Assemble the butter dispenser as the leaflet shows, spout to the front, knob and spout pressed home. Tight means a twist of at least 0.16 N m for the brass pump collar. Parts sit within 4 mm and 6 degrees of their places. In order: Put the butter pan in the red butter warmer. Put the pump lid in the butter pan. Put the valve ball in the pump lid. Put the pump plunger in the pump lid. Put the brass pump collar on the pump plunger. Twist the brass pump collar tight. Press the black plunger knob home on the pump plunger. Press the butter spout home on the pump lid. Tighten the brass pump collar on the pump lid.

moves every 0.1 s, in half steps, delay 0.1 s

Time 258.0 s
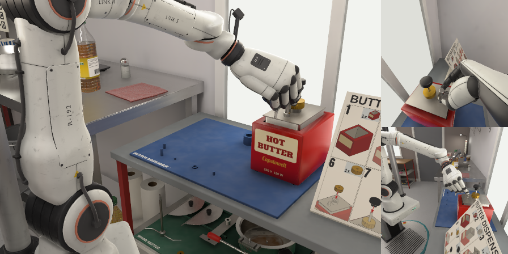C523 R562579491540579546576498435002t522549676i523582678m509564589r486561579l469559572e450505399

R504498502491500509500
R502498501497500503500
hold
hold
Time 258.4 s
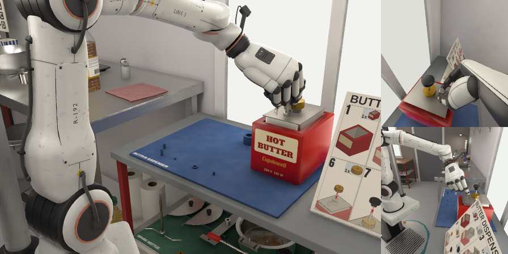C523 R563580491533586538576499435002t522549676i523582678m509564589r486561579l469559572e454506403

R500502496
R499504493
R499506493
R498504495
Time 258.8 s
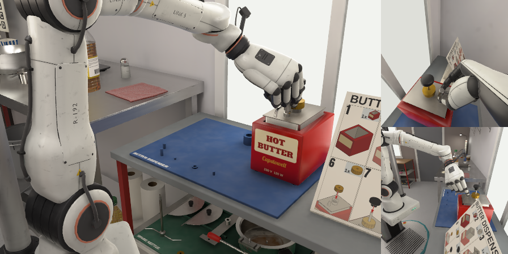C523 R563580491534586539576499436002t522549676i523582678m509564589r486561579l469559572e454506403

R498502495
hold
hold
R500498496
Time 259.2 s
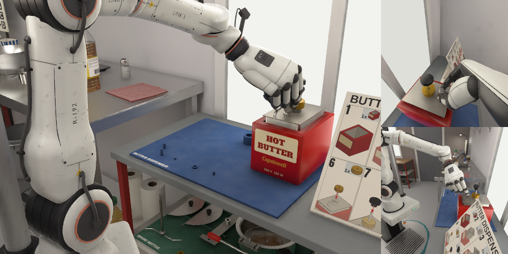C523 R563581491534586539576499436002t523549676i523582678m509564589r486561579l469559572e453506403

R500496496
R500494496
R499494497
R499494497
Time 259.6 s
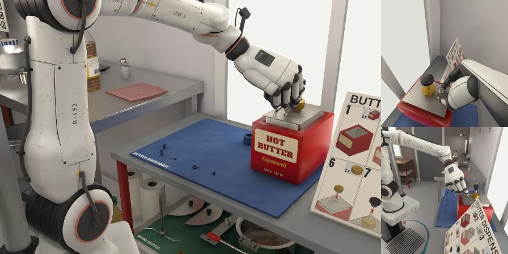C523 R563581491534586539576499435002t523549676i523582678m509564589r486561579l469559572e453506403

hold
hold
hold
hold
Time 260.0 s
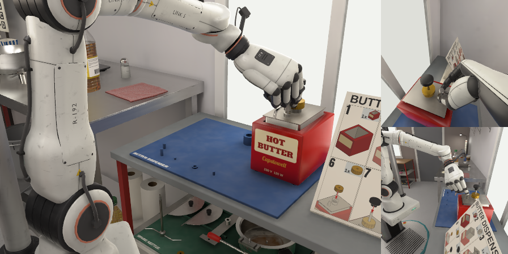C523 R563580491534586539576499435002t523549676i523582678m509564589r486561579l469559572e453506403

hold
hold
hold
R498498495
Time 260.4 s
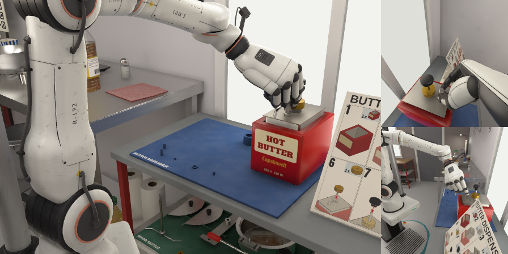C523 R563580491534586539576499435002t523549676i523582678m509564589r486561579l469559572e453506403

hold
R496496494
hold
R498498495
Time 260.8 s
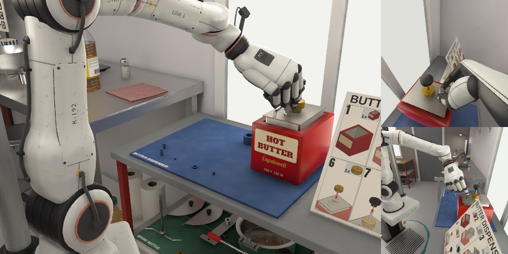C523 R562580490534586539576499435002t523549676i523582678m509564589r486561579l469559572e453506402

hold
hold
hold
Rt502531488
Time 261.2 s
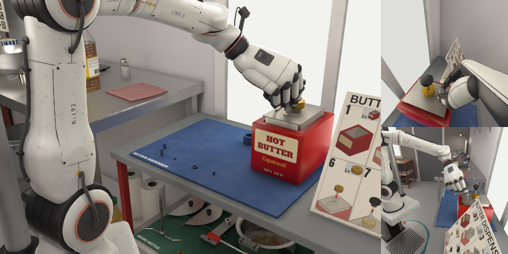C523 R562580490534586539576499435002t523549676i523582678m509564589r486561579l469559572e453506402

hold
hold
hold
R498498495
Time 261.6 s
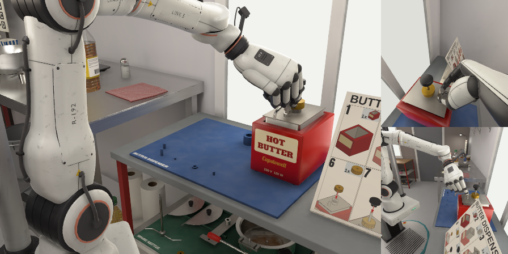C523 R562580490534586539576499435002t523549676i523582678m509564589r486561579l469559572e453506402

hold
hold
R501498498
R502498501
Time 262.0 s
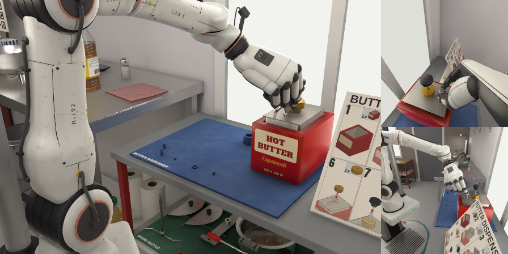C523 R562580490534586539576499435002t523549676i523582678m509564589r486561579l469559572e453506402

R502502501
R500504500
R501504498
R501504498
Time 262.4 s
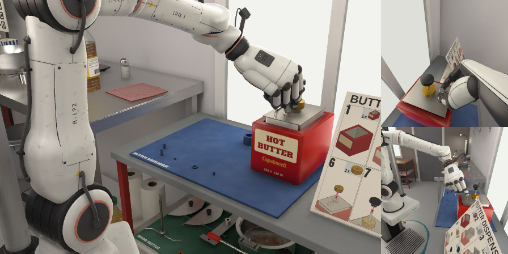C523 R563581490534586539576499435002t522549676i523582678m509564589r486561579l469559572e453506402

R499502497
R499500497
hold
hold
R501506498
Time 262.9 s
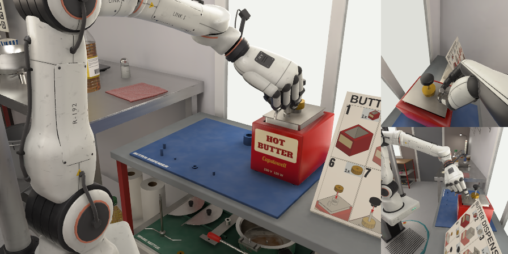C523 R563582490534586539576499435002t522549676i523582678m509564589r486561579l469559572e453506403

R503512499
R503514499
R501516498
R501518498
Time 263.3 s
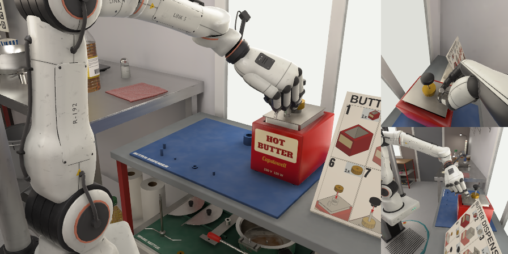C523 R563582491534586539576499436002t522549676i523582678m509564589r486561579l469559572e454506403

hold
hold
R501508498
R501500498
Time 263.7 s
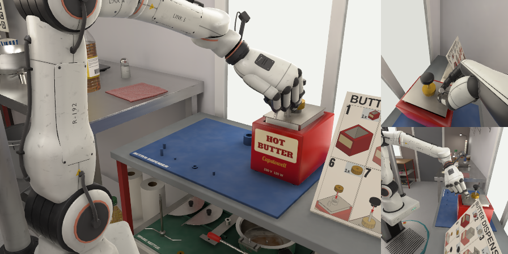C523 R563583491534585539576499436002t523549676i524582678m509564589r486561579l469559572e454506403

R499494497
R499490497
R499488497
hold
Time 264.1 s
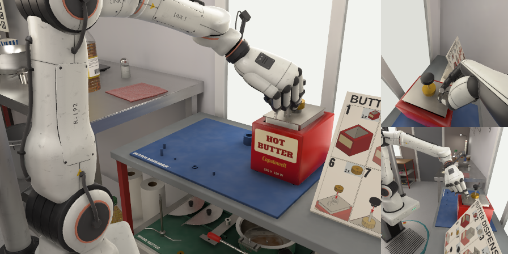C523 R563582490533586538576499435002t522549676i523582678m509564589r486561579l469559572e454506403

hold
hold
hold
hold
